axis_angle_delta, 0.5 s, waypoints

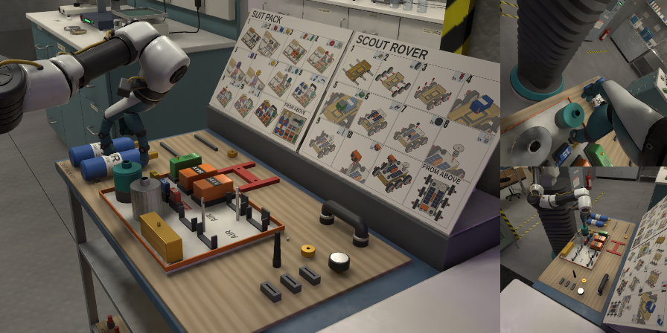R 340 -425 103, -1 -1 -100, -17 99 -1, 71, tips 15 4 124, 23 90 126, 6 90 125, -10 41 66, -21 39 60. Base. Camera -328 -1236 535, 73 54 -42, 59 -81 0

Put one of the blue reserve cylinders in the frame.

position: 5.4 9.3 1.4; rotation: 0.01 -0.01 -1.00 20.0; gripper: 6.0; thumb: 0.0 0.4 0.0; index: 0.0 -0.2 0.0; middle: 0.0 -0.4 0.0; ring: 0.0 -0.1 0.0; little: 0.0 -0.1 0.0
base: 0.0 0.0 0.0
